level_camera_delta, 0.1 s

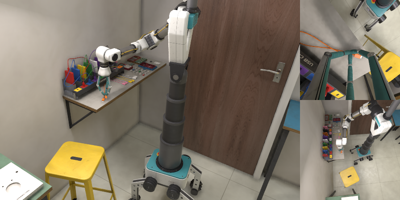R -267 883 1516, -1 100 0, -18 0 -98, 0, tips 0 -3 200, 5 3 201, -6 4 201. Base. Camera 1737, 2 52 85, 100 -4 0

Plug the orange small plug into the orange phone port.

R501513486500499499504t500510496i487492494m513491495 B500500500
